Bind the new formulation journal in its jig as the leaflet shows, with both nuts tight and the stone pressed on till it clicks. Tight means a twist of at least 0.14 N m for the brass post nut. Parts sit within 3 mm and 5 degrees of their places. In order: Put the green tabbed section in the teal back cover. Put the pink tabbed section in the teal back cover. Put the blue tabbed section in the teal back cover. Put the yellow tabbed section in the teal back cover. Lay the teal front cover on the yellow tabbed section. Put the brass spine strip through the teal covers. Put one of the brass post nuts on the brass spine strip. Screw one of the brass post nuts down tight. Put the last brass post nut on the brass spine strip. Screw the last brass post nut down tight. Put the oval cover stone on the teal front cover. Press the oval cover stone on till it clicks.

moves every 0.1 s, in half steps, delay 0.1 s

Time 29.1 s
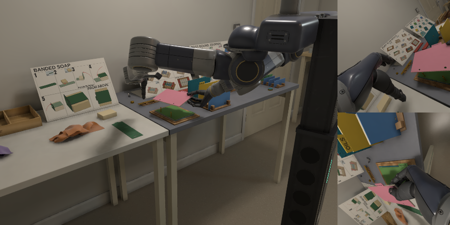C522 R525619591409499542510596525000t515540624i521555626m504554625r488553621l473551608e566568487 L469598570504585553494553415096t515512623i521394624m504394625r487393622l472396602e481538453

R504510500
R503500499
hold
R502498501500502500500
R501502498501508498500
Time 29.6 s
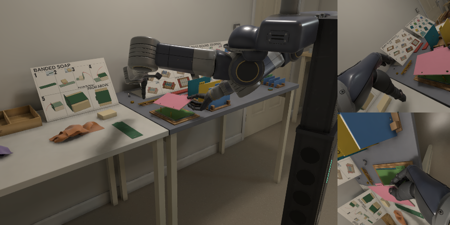C522 R525622591410499543511596524000t515540624i521555626m504554625r488553621l473551608e566570488 L469598570504585553493553415096t515512623i521394624m504394625r487393622l472396602e481538453

R499506497502516496500
R499506497502520496500
R499506497500520496500m500496499r500499500
R499506497500518496500
R500506500500518496500
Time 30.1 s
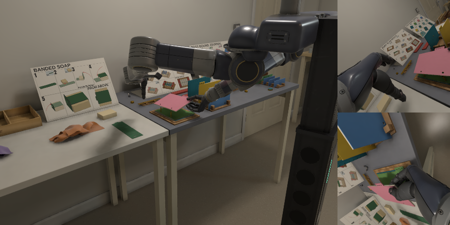C522 R525624591417502556518596523000t515540624i521555626m504554625r487553621l473551608e566564485 L469598570504585553494553415096t515512623i521394624m504394625r487393622l472396602e481538453

R501504498501512498500
hold
R504500502500500500500
R504498502
hold
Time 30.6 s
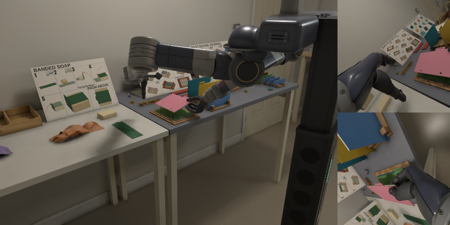C522 R525625591421504562521595521000t515540624i521555626m504554625r487553622l473551608e566560485 L469598570504585553494553415096t515512623i521394624m504394625r487393622l472396602e481538453

hold
R504502502497498501500t502520492r500497499
R504504502
R504508502497498501500
R504510500
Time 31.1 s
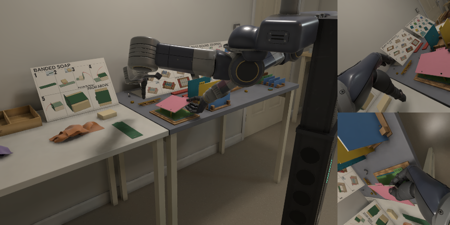C522 R525626591421505561521596520000t515539624i521554626m504554625r487553621l473551608e565560486 L469598570504585553494553415096t515512623i521394624m504394625r487393622l472396602e481538453

R504512500500500500500
R503512499501500498500
R500512500503502488500
R500510500507502479500
R498508499508502475500
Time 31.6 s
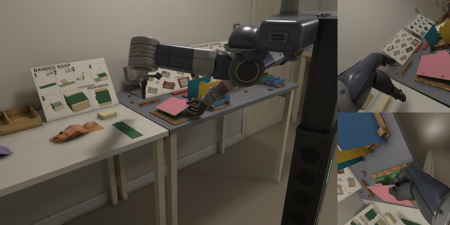C522 R525630591421509561527594521000t515539624i521554626m504554625r487552621l473551608e565561487 L469598570504585553494553415096t515512623i521394624m504394625r487393622l472396602e481538453

R499506497505504476500
R498502499503502486500
R500500500
hold
Ri499484493r501498499
hold
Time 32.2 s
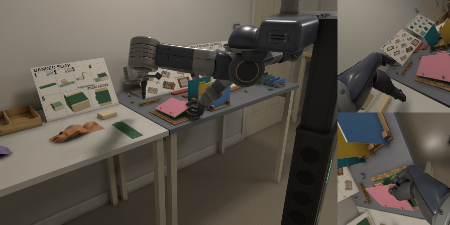C522 R524631591424517563540588524000t515540624i521555626m504553625r487551621l473551608e562554489 L469598570504585553493553415096t515512623i521394624m504394625r487393622l472396602e481538453

Re501504498
Re508516492
Re513528490
Rt501521491r500499500e513526488
Re515530489
